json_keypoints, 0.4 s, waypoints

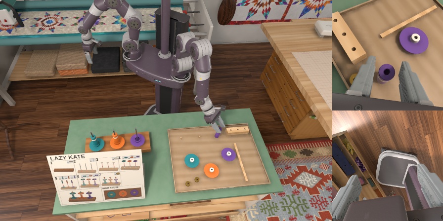R 204 -418 1031, 0 0 -100, -93 -38 0, 94. L 243 553 952, 9 69 -71, 99 -13 0, 40. Base. Camera 993 588 2021, -53 -28 -80, -50 87 2
{"right": {"points": [204.1, -417.3, 1150.9, 256.8, -396.1, 1030.8, 151.2, -439.2, 1031.0]}, "left": {"points": [232.5, 470.1, 1037.2, 273.1, 549.6, 951.6, 213.8, 557.2, 951.5]}, "base": [0.0, 0.0, 0.000]}

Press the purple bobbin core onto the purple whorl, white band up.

{"right": {"points": [204.1, -417.2, 1150.9, 256.8, -396.0, 1030.8, 151.2, -439.1, 1031.0]}, "left": {"points": [232.8, 472.1, 1021.3, 273.6, 551.7, 935.8, 214.3, 559.4, 935.6]}, "base": [0.1, 0.2, 0.000]}
